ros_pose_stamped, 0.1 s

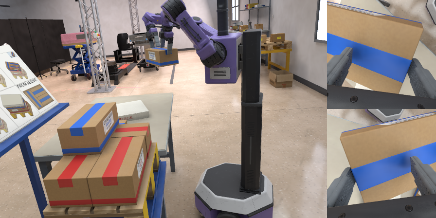R 541 -151 407, -25 24 -94, -66 66 35, 94. L 417 -26 405, 25 -25 -93, -66 66 -35, 94. Base. Camera -182 1532 565, 37 -87 -32, -93 -36 -9
right_pose: {position: {x: 0.5411, y: -0.1511, z: 0.4070}, orientation: {x: 0.377, y: -0.909, z: -0.163, w: 0.071}}
right_gripper: {position: 0.0940}
left_pose: {position: {x: 0.4175, y: -0.0260, z: 0.4054}, orientation: {x: -0.375, y: 0.909, z: -0.166, w: 0.070}}
left_gripper: {position: 0.0940}
base: {forward: 0.0000, left: 0.0000, turn_left: 0.000}

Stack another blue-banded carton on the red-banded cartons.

right_pose: {position: {x: 0.5299, y: -0.1302, z: 0.4086}, orientation: {x: 0.332, y: -0.922, z: -0.189, w: 0.068}}
left_pose: {position: {x: 0.4298, y: -0.0070, z: 0.4081}, orientation: {x: -0.326, y: 0.924, z: -0.187, w: 0.066}}
base: {forward: -0.0001, left: 0.0000, turn_left: 0.000}
